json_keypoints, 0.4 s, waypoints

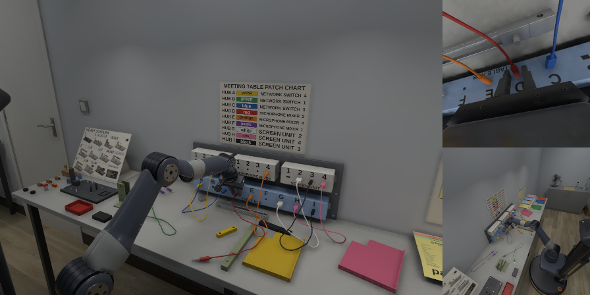R 765 -130 69, 52 -1 -85, 2 100 0, 26. Base. Camera -267 -575 640, 85 43 -29, 45 -89 -1
{"arm": {"points": [702.9, -128.3, 171.6, 764.6, -152.5, 69.0, 765.6, -106.8, 69.0]}, "base": [0.0, 0.0, 0.000]}

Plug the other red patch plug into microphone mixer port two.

{"arm": {"points": [695.3, -129.2, 181.0, 757.3, -154.1, 78.5, 758.0, -105.7, 78.5]}, "base": [-0.1, 0.0, 0.000]}
